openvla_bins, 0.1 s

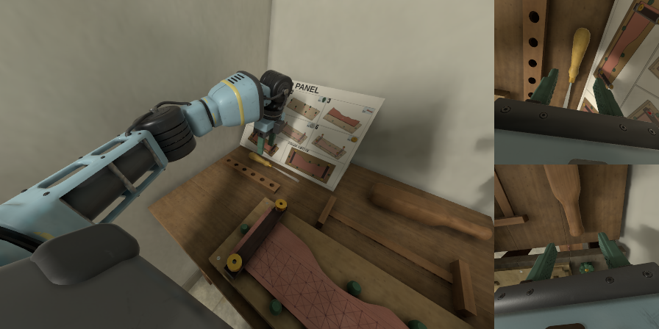R 577 80 352, 0 75 66, 55 -55 63, 66. L 68 -65 598, -5 73 68, 63 -51 59, 56. Base. Head 29 41. Camera 1228, 0 -75 -66

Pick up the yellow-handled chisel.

128 134 133 128 128 128 154 130 134 130 128 128 128 131 128 128 128 128 128
